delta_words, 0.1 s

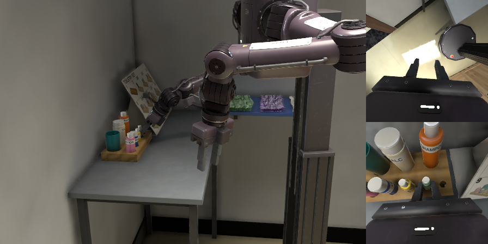R -195 630 1734, -63 77 11, 16 0 99, 21. L 55 456 1005, -12 98 12, 71 0 70, 41. Base. Camera 688, -1 32 95, 100 2 0

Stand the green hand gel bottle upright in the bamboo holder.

R left 1 down 1 tipaway 0 open 15 L right 0 B500500500
